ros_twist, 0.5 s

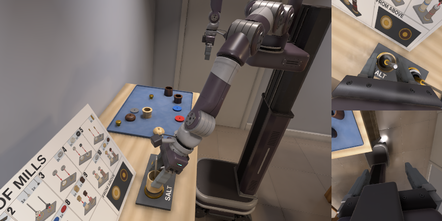R 266 -211 1064, 0 0 -100, 0 -100 0, 94. L 410 668 923, 47 17 -87, 35 -94 0, 49. Base. Camera 347 1103 1431, 9 -85 -52, -98 -16 8

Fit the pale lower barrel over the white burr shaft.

right_twist: {linear: {x: 0.000, y: 0.000, z: 0.000}, angular: {x: 0.00, y: 0.00, z: 0.00}}
right_gripper: {position: 0.094}
left_twist: {linear: {x: 0.002, y: -0.002, z: -0.020}, angular: {x: 0.00, y: 0.00, z: 0.00}}
left_gripper: {position: 0.039}
cmd_vel: {linear: {x: 0.000, y: 0.000}, angular: {z: 0.000}}
